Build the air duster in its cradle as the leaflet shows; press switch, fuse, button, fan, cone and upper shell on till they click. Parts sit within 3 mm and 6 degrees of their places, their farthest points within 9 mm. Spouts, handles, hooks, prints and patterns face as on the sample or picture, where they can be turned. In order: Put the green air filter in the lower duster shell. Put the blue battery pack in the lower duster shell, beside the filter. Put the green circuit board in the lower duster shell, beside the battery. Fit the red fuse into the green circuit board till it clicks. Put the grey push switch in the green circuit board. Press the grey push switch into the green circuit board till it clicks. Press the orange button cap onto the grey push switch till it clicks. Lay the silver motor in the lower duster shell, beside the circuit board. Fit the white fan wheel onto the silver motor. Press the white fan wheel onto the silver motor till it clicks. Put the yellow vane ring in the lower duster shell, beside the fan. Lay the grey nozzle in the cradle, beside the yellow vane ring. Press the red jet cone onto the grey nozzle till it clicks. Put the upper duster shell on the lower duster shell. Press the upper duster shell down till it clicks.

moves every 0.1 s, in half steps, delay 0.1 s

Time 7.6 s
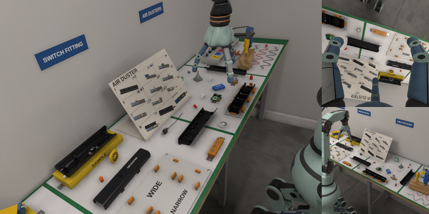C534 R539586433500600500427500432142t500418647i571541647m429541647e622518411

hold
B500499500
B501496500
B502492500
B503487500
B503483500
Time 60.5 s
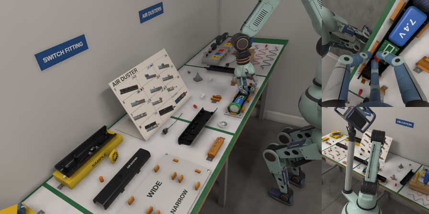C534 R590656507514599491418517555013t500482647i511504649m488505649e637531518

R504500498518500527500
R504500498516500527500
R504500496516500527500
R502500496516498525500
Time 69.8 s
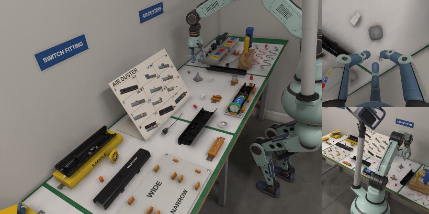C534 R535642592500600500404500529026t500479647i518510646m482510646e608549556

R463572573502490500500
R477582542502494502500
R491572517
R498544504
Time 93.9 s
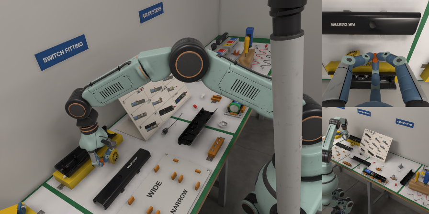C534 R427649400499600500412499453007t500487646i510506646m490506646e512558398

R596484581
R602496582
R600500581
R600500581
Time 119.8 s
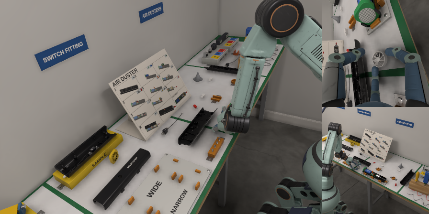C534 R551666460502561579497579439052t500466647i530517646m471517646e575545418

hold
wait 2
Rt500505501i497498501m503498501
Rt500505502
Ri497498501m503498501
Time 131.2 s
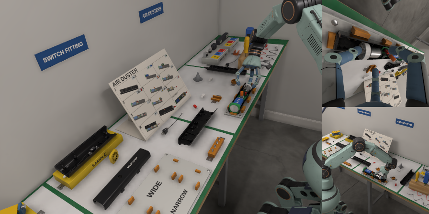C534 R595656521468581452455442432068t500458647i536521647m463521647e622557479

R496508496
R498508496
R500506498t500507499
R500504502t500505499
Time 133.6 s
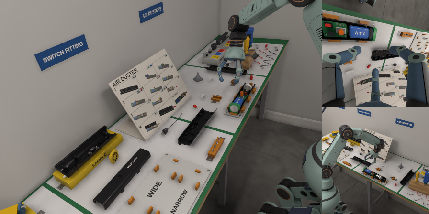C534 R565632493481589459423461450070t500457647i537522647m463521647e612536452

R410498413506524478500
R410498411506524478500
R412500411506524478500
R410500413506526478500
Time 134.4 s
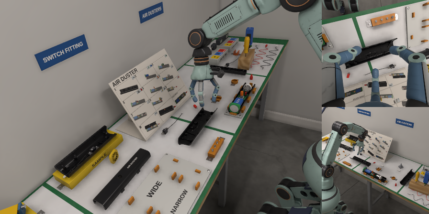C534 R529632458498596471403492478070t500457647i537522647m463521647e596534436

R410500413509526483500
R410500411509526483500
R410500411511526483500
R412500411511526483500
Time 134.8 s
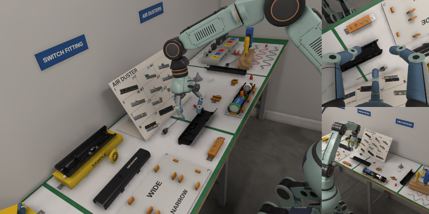C534 R507632437509597478400509499070t500457647i537522647m463521647e582542429

R416500416511526485500
R429502431511522487500
R446502446509516491500
R470500472
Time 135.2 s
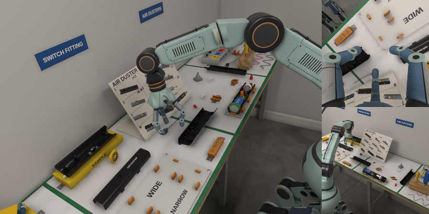C534 R490632420518597485404520517070t500457647i537522647m463521647e566556421

R493500491500502500500
hold
hold
hold
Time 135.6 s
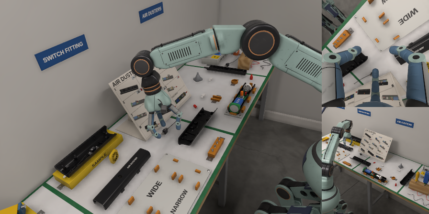C534 R488632418518597485404521520070t500457647i537522647m463521647e562561418

B504504500
B510510500
B516517500
R494502502 B522523500
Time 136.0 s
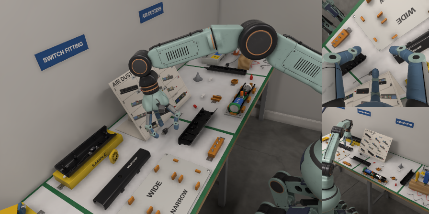C534 R486632418518597485404520520070t500457647i537522647m463521647e560560418

B527527500
B531531500
B533534500
B534535500
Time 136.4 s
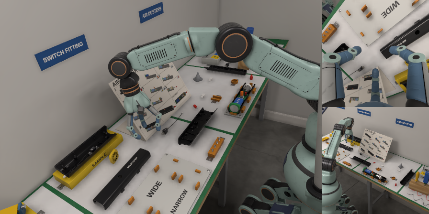C534 R468632419518597485404521520070t500457647i537522647m463521647e544561419

B533534500
B531532500
B529530500
B525526500
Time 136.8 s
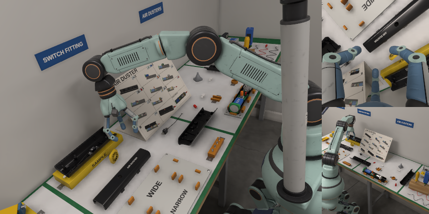C534 R447632419518597485404521520070t500457647i537522647m463521647e524561419

B520520500
B514514500
B508508500
hold
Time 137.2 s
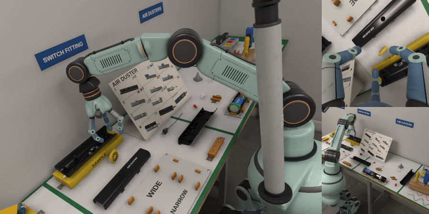C534 R435632419518597485404521519070t500457647i537522647m463521647e511561420

hold
hold
hold
hold
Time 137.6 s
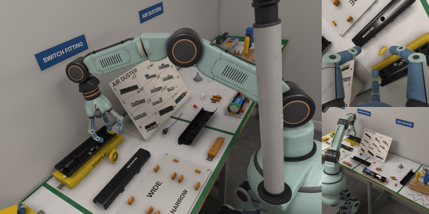C534 R436632419518597485404521520070t500457647i537522647m463521647e510561420

hold
hold
R500522500502506496500
R498544502507510492500
R496566502511514489500
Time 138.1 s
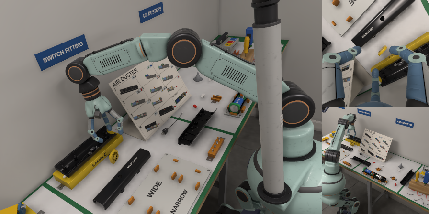C534 R435633419519597485405522521070t500457647i537522647m463521647e509562420

R496576500511518489500
R498570500509514493500
R500554502504508496500
R500530502502504498500
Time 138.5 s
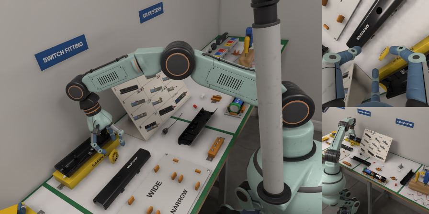C534 R435648420525596490409527533070t500457647i537522647m463521647e504570419

hold
hold
hold
R500512500
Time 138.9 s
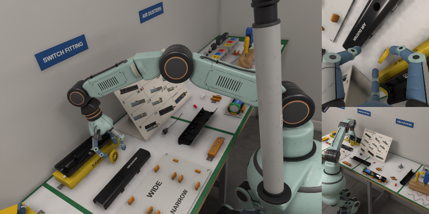C534 R435652420525596490410527535070t500457647i537522647m463521647e503572419

R500526502
R500538502
R500540502
R500530500
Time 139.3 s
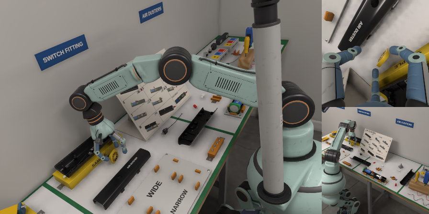C534 R435658420525596490410527535070t500457647i537522647m463521647e502574419

R500516500
R500506500
hold
hold
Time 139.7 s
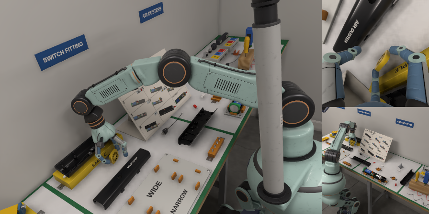C534 R435661420525596490410527535070t500457647i537522647m463521647e501576419

hold
Ri486492500m514492500
hold
Ri487492500
Ri487493498m512494498
Ri483494497m515495497
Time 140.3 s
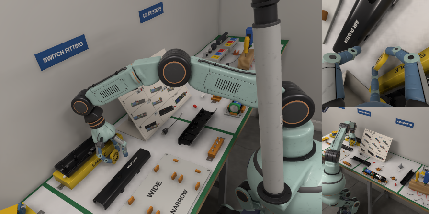C534 R435661420525596490410527535060t500457647i531516648m469516648e501576419

Ri484496497
hold
Ri485498497
hold
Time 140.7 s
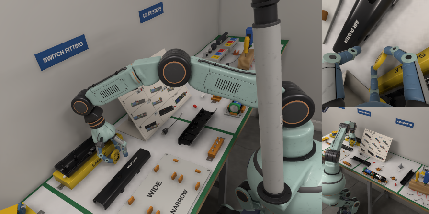C534 R435661420525596490410527535057t500457647i530513649m469513649e501576419

hold
R500472500
R502440500500502500500
R510412505500506502500
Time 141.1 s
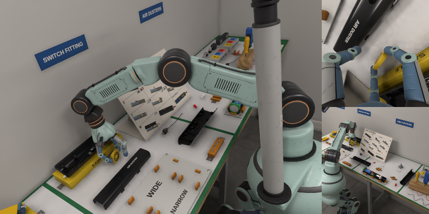C534 R435661420525596490410527535057t500457647i530513649m469513649e502575419

R521400514500512504500
R544406527498524506500
R563422541495536508500
R582448552493546508500
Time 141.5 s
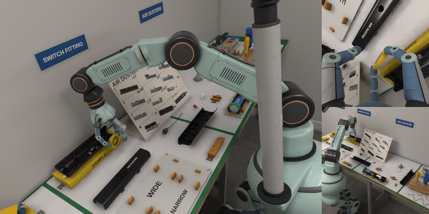C534 R440640423521597487413524544057t500457647i530513649m469513649e511560421

R592472559491554509500
R594490561489556507500
R596498561488554505500
R596500561486554503500
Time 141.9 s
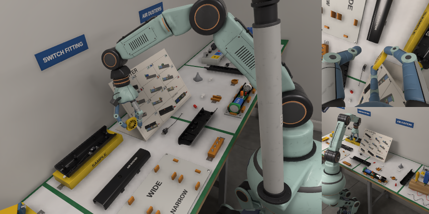C534 R458632435507597476434523572057t500457647i530513649m469513649e532540429

R594500559484552503500
R581500550486544501500
R561500539488534499500
R533502520494518500500
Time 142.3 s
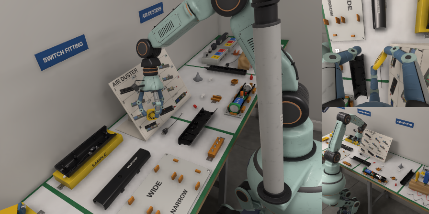C534 R477632446492593465464530588057t500457647i530513649m469513649e548531433

R510502507
R500500500500500498500
hold
hold
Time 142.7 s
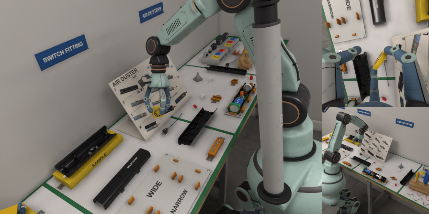C534 R482632449489592463472533590057t500457647i530513649m469513649e551529433

hold
B499498500
B499495500
B498491500
B497487500
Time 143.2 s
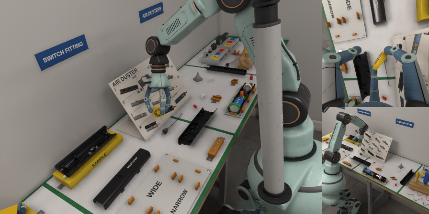C534 R482632449490592463472533590057t500457647i530513649m469513649e552529434

B496484500
B495480500
B494477500
B494475500
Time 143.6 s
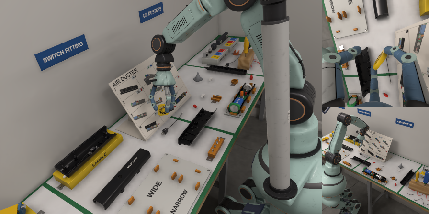C534 R487632452490592463472533590057t500457647i530513649m469513649e558529437

B493472500
B492469500
B492467500
B492466500
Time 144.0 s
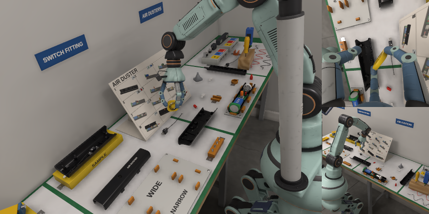C534 R499632459490592463472533590057t500457647i530513649m469513649e569529443

B491464499
B490462499
B490461500
B491461500
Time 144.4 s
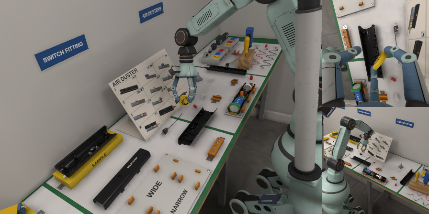C534 R511632466490592463472533590057t500457647i530513649m469513649e583529451

B491461500
B491462500
B490462500
B490463500
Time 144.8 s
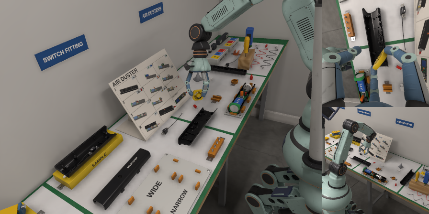C534 R528632475490592463472533590057t500457647i530513649m469513649e598529460

B491464500
B492465500
B492467500
B492469500
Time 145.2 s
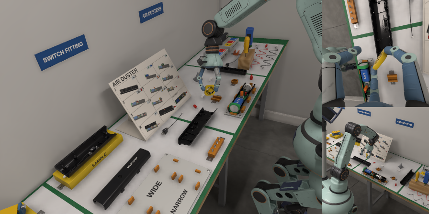C534 R542632483490592463472533590057t500457647i530513649m469513649e612529467

B493473500
B494475500
B495478500
B496481500
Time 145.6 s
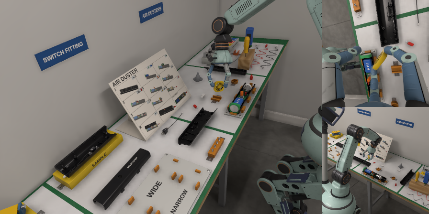C534 R554632489490592463472533590057t500457647i530513649m469513649e623529473

B496484500
B497488499
B498492499
B499495500
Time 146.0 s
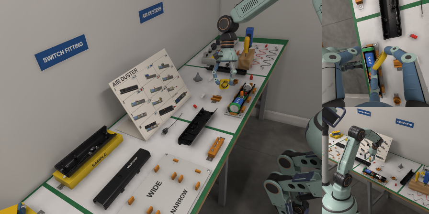C534 R560632493490592463472533590057t500457647i530513649m469513649e629529477

hold
hold
hold
R523500520494514500500
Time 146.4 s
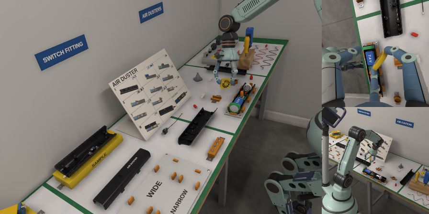C534 R561632494490592463472533590057t500457647i530513649m469513649e630529478

R547500543488528499500
R569500567480540499500
R581502578476546496500
R586502580472548496500
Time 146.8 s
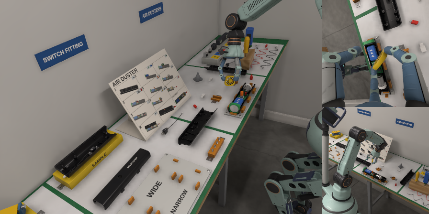C534 R570632502483589458489541590057t500457647i530513649m469513649e635529481

R588504581470546494500
R588510583469546492500
R583522578469542490500
R571550567473536490500
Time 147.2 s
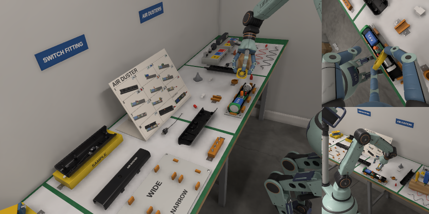C534 R588633519469579447521560577057t500457647i530513649m469513649e640531491

R553576550478526492500
R532582528486516495500
R513570511
R502542500
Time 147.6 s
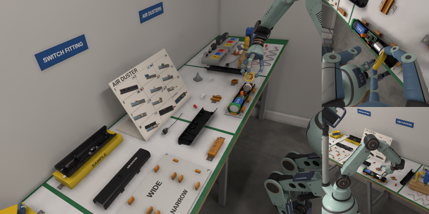C534 R600644530461571442538570560057t500457647i530513649m469513649e641541507

hold
hold
R500498500500500500500
hold
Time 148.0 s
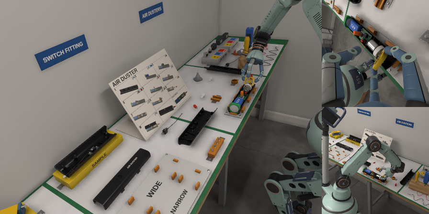C534 R601652530461571442539570560057t500457647i530513649m469513649e640544509

R500500502502500500500
R498502500508500497500
R496504500513500493500
R498508500510500495500
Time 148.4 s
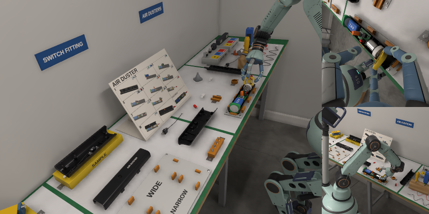C534 R601652531462573444540568561057t500457647i530513649m469513649e640543509

R500512500
R500512500
R500506500504500496500
R500502500513500491500
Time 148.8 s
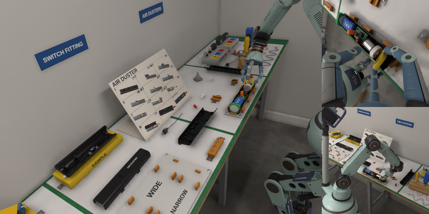C534 R600654531464577447542564565057t500457647i530513649m469513649e639542508

R498500496519500487500
R495500492523500486500
R493500489523500486500
R493500489521500487500
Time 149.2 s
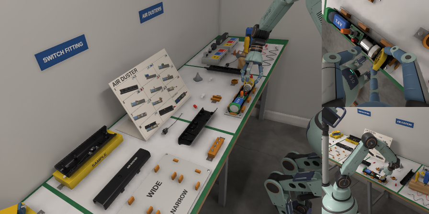C534 R600654530471587459547550573057t500457647i530513649m469513648e639538502

R493500489519500489500
R493502489517500487500
R495504492519500487500
R495506492517500489500
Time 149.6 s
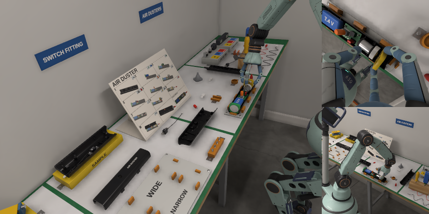C534 R599655528480594472551535578057t500457647i530513649m469513648e638534494

R496510494513500491500
R498512496509500493500
R500498502496500502500
hold
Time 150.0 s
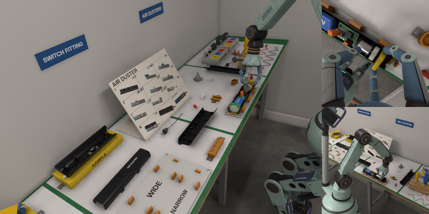C534 R598656527485597480553525581056t500457647i530511649m469512648e637532490

hold
hold
hold
hold
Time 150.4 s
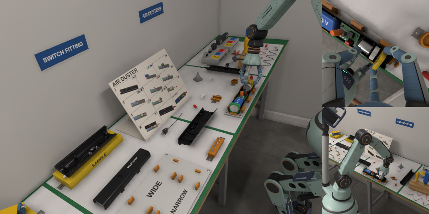C534 R598655527483596477552529580057t500457647i530513649m469512648e638532491

R500502500
R500506500
R500510500
R500512500
